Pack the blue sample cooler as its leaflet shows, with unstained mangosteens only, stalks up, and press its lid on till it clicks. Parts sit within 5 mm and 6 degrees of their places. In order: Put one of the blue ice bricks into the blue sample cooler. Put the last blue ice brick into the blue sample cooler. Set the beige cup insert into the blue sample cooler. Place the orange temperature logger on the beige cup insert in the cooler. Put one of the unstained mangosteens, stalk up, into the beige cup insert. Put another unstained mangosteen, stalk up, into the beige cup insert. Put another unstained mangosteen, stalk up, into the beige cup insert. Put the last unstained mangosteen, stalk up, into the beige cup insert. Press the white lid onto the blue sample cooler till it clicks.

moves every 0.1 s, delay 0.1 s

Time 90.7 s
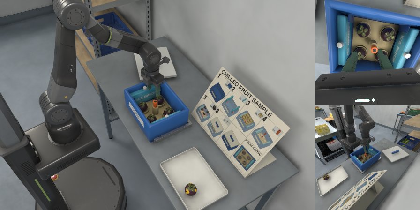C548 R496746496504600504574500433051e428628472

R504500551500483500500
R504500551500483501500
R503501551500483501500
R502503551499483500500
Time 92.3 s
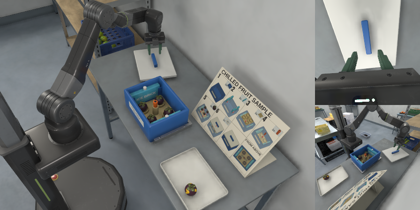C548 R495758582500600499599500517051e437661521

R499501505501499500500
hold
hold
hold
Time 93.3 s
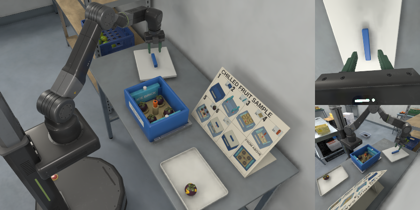C548 R495759586500600500598500520051e437664523

hold
R499505499
R498513500
R498523500
R498529499
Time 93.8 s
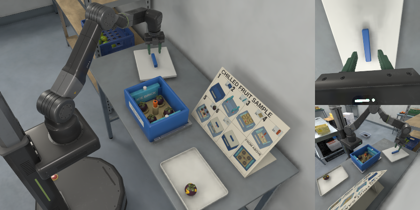C548 R495762586500600500598500520051e438665524

R499528499
R500523499
R500517498
R500511499
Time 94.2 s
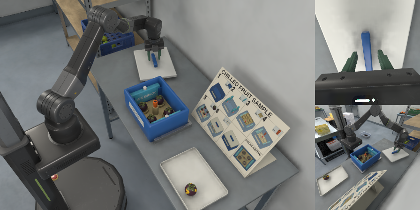C548 R495774586500600500598500520051e439670527

R499505499
hold
hold
R500499499500500500460
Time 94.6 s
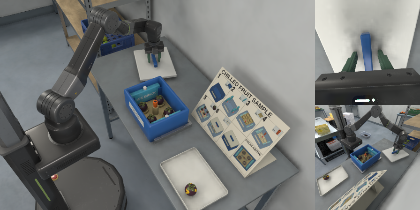C548 R494777586500600500598500520051e440671527

R500499499500500500460
R500499499500500500460
hold
R500499499500500500468
hold
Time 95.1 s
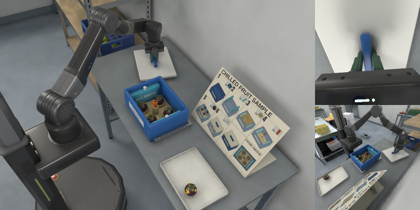C548 R495777586500600500598500520020e440672528

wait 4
R500493499
R500486498
R499475497500499500500
R499465496500498500500
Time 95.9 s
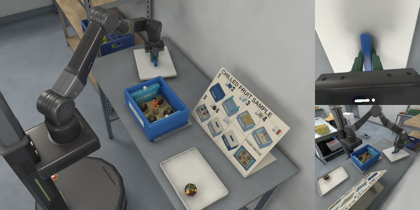C548 R495774586500600499598500520020e439669526

R500456493501498500500
R500453487500498500500
R500455480500497500500
R501459476500496500500
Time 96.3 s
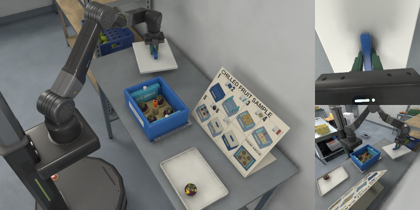C548 R494758583500600500597500523020e437661521

R501466470500497500500
R501473465500497500500
R501479459500496500500
R501483454500496500500
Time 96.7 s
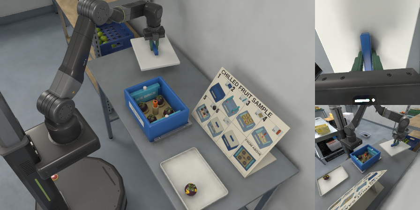C548 R495742568500600500596500529020e433646507

R501490450500496500500
R501495447499496500500
R501499446499496500500
R501500446500496500500
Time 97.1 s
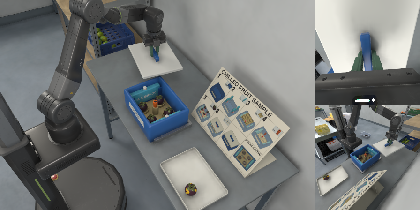C548 R496739549500600500594500534020e431639496

R501501446500496500500
R501501446499495500500
R501501446499495500500
R501501446500496500500
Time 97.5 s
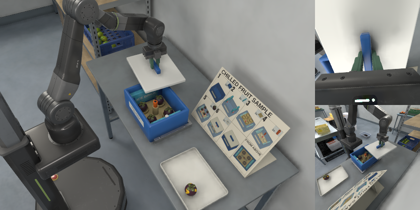C548 R497740525500600500591500541020e429632484

R501502446500497500500
R501502446499497500500
R501501448499497500500
R500501453499497500500
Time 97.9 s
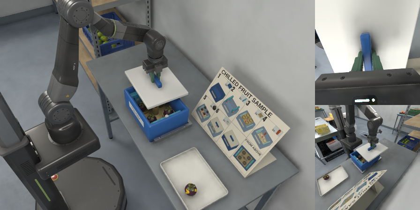C548 R497741501500600500589500546020e428628473

R500500465499498500500
R500500477500499500500
R500499489
hold
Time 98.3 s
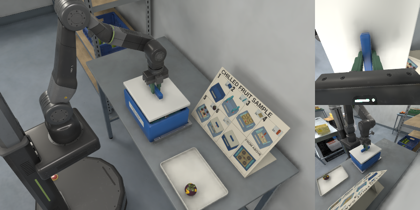C548 R498742485500600500587500549020e427626467

hold
R499499500
hold
R498499500
hold
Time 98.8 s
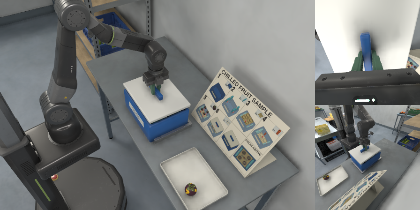C548 R498742485500600500587501549020e427626467

hold
R499499500
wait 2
R499505500
R499511500500499499500
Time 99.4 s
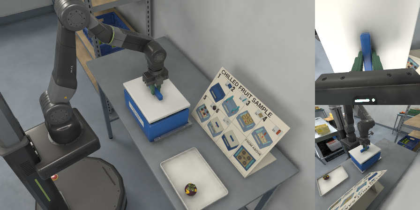C548 R498742485500600500587500549020e427626467

R499511500
R499508500
R499507500
R499507500
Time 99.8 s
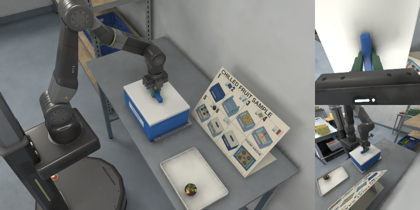C548 R498748485500600500587500549020e430628468

R499507499
R499510499
R499511499
hold
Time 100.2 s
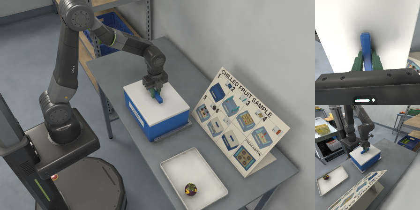C548 R498748485501600500587500550020e431628469

hold
R499507499
R499504499
R499500499
R499498499
R499497499
